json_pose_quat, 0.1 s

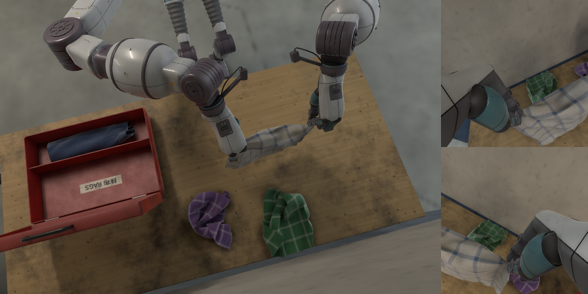R 901 -87 1112, -1 13 -99, 100 -1 -1, 0, tips 21 48 154, 29 64 155, 5 58 153. L 897 152 1111, 0 -13 -99, -100 2 0, 0, tips 20 -49 154, 30 -60 154, 7 -63 154. Base. Camera 1165 -187 2020, -29 6 -96, 30 95 -4
{"right": {"position": [0.901, -0.087, 1.112], "rotation": [0.049, -0.709, -0.702, -0.044], "gripper": 0.000, "thumb": [0.021, 0.048, 0.154], "index": [0.029, 0.064, 0.155], "middle": [0.005, 0.058, 0.153]}, "left": {"position": [0.897, 0.152, 1.111], "rotation": [0.045, 0.700, -0.711, 0.047], "gripper": 0.000, "thumb": [0.020, -0.049, 0.154], "index": [0.030, -0.060, 0.154], "middle": [0.007, -0.063, 0.154]}, "base": [0.000, 0.000, 0.000]}

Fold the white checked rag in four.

{"right": {"position": [0.915, -0.093, 1.109], "rotation": [0.045, -0.709, -0.702, -0.042], "thumb": [0.025, 0.082, 0.139], "index": [0.029, 0.042, 0.145], "middle": [0.007, 0.050, 0.148]}, "left": {"position": [0.913, 0.146, 1.108], "thumb": [0.025, -0.082, 0.139], "index": [0.028, -0.040, 0.144], "middle": [0.007, -0.052, 0.149]}}
